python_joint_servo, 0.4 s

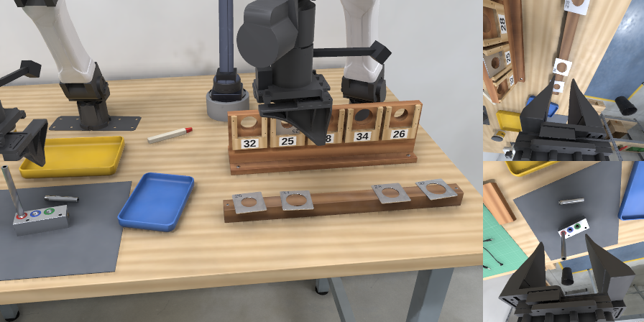R joints 1 25 75 80 89 0, 398 -294 117, 0 1 -100, -2 100 1, 75. L joints 29 21 72 87 90 -52, 369 171 151, -1 1 -100, 99 16 -1, 30. Camera 995 97 501, -84 -6 -54, -5 100 -2
right.servo_j([0.012, 0.434, 1.311, 1.401, 1.558, -0.004])
right.gripper.move(0.075)
left.servo_j([0.500, 0.373, 1.262, 1.525, 1.574, -0.910])
left.gripper.move(0.030)

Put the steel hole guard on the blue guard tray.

left.servo_j([0.555, 0.292, 1.384, 1.488, 1.574, -0.869])
